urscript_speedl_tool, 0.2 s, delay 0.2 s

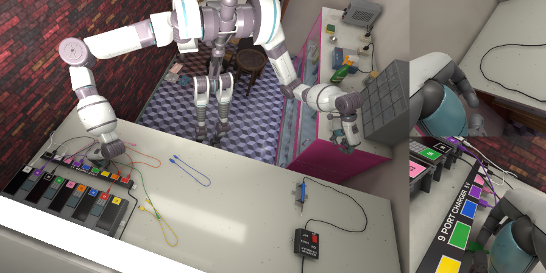R -528 1088 428, -10 99 -11, -93 -6 37, 2, tips 23 42 133, 27 73 135, 9 56 78. L 729 899 479, 1 100 0, -54 1 84, 2, tips 24 -42 133, 27 -75 135, 9 -54 93. Base. Camera 1102, 4 86 50, 100 -5 0

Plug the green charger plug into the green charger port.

speedl(in_tool([0.013, -0.003, 0.002, 0.00, 0.00, 0.00]), a=5) # right
rq_move(255) # right
set_thumb([0.000, 0.000, 0.000]) # right
set_index([0.002, -0.005, -0.002]) # right
set_middle([0.000, 0.000, 0.000]) # right
speedl(in_tool([0.000, 0.000, 0.000, 0.00, 0.00, 0.00]), a=5) # left
rq_move(250) # left
set_thumb([0.000, 0.000, 0.000]) # left
set_index([0.000, 0.000, 0.000]) # left
set_middle([0.000, 0.000, 0.000]) # left
set_base([0.000, 0.000, 0.00])
